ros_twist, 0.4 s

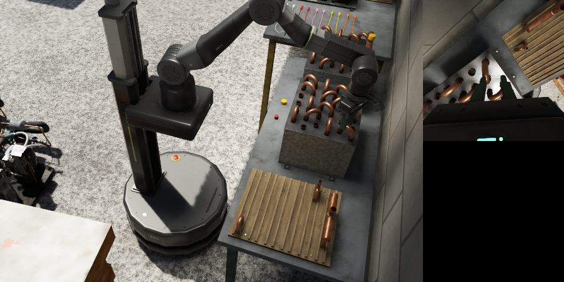R 717 -26 266, 0 0 -100, -51 -86 0, 30. Base. Camera 601 -1128 1254, -23 64 -73, 94 33 0

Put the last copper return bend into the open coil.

twist: {linear: {x: -0.130, y: -0.174, z: -0.016}, angular: {x: 0.00, y: 0.00, z: -0.44}}
gripper: {position: 0.030}
cmd_vel: {linear: {x: 0.000, y: 0.000}, angular: {z: 0.000}}
